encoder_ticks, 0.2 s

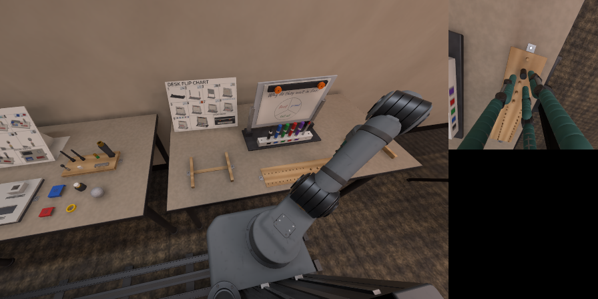R joints 61 0 40 86 -16 63 132, 346 -501 77, 1 1 -100, -50 -86 -1, 33. Torso joints 688. Base. Camera 13 156 734, 60 -11 -79, -17 -98 0
2737,2049,2505,3029,1865,2765,3548,33,688,0,0,2048

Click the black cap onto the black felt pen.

2735,2053,2518,3036,1872,2740,3555,33,688,0,0,2048
